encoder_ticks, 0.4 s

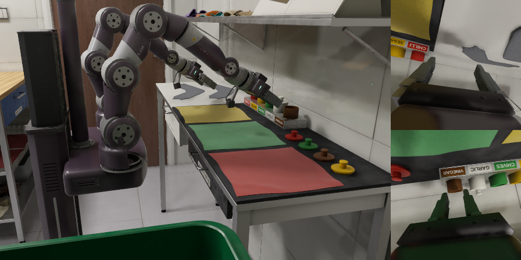R joints -5 4 15 107 3 -2 -3, 578 -144 943, 82 7 -56, -9 100 0, 36. L joints 13 -19 31 116 -11 -3 11, 483 282 934, 80 17 -58, -21 98 0, 94. Torso joints 482. Base. Camera 1 -1149 1208, 27 91 -31, 96 -29 0
1991,2093,2223,3265,2082,2025,2013,36,2192,1835,2398,3370,1920,2014,2174,94,482,0,0,2048

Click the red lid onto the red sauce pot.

2097,2043,2255,3340,2035,1970,2059,36,2193,1834,2401,3369,1922,2013,2171,94,483,0,0,2048
